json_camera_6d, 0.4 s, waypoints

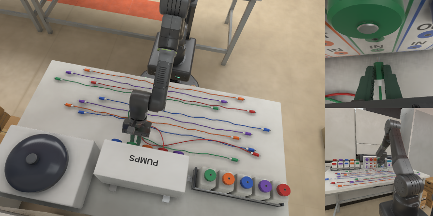R -116 160 961, -14 84 52, -98 -18 3, 14. Base. Camera 972, 6 -46 -89
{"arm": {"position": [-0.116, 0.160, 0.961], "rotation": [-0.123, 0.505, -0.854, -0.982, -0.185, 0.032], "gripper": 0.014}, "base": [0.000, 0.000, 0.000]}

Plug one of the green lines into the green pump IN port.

{"arm": {"position": [-0.120, 0.177, 0.953], "rotation": [-0.134, 0.501, -0.855, -0.981, -0.188, 0.043], "gripper": 0.000}, "base": [0.000, 0.000, 0.000]}
